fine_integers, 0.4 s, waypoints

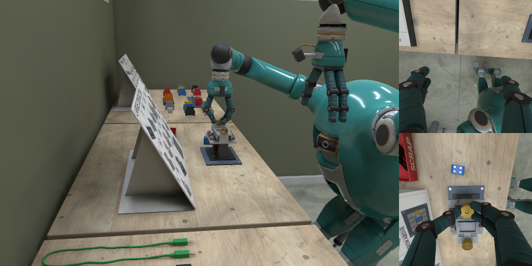R 521 -103 124, 0 -1 -100, -100 -2 0, 16, tips 0 -16 145, 12 16 146, -12 18 147. L 375 315 274, 0 0 -100, 0 -100 0, 126, tips 0 75 145, 12 -74 147, -12 -74 147. Base. Camera 761 980 443, -15 -94 -32, -99 15 3
52088,-10321,12443,22357,-21894,88,1597,0,-1621,14517,1152,1608,14624,-1151,1764,14675,37451,31532,27437,-31396,-23,-10,12610,0,7514,14544,1151,-7407,14654,-1152,-7407,14654,0,0,0

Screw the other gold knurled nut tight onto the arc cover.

52087,-10510,12443,9865,-29732,211,144,0,382,13517,1151,112,14025,-1151,-35,13978,37441,31543,27491,-31419,-18,-49,12610,0,7515,14544,1152,-7407,14654,-1151,-7407,14654,-39,0,-1
